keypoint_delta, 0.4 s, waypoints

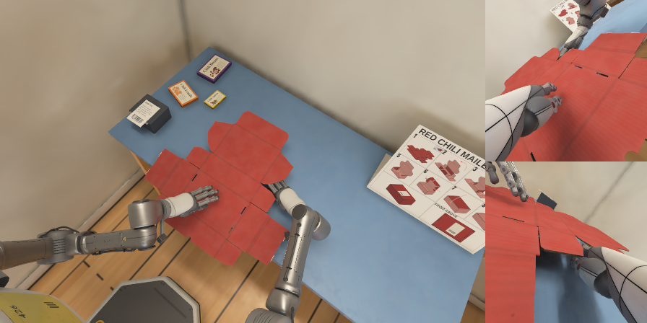R 172 1054 362, -14 95 26, -45 -30 84, 39, tips 30 104 101, 29 154 105, 5 165 110, -19 156 106. L -149 1018 301, 10 99 6, -83 11 -55, 39, tips 31 -105 101, 28 -155 105, 5 -166 110, -19 -156 105. Base. Camera 1828, 3 89 45, 100 -3 0

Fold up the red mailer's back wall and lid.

R500499499497499504501501496t500500500i501499501m500500500r500500500 L506532509497501498504499504t500500500i500500500m500499500r500500500 B500500500
